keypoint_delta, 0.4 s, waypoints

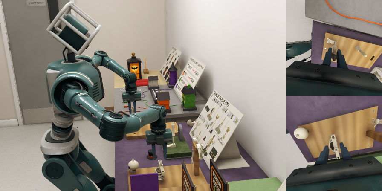R 38 673 1252, 1 100 0, 100 -1 9, 36. L -99 654 1799, 0 100 0, 100 0 9, 17. Base. Camera 775, -2 30 96, 100 5 0

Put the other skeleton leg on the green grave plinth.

L511456486483499501516499504 B500500500
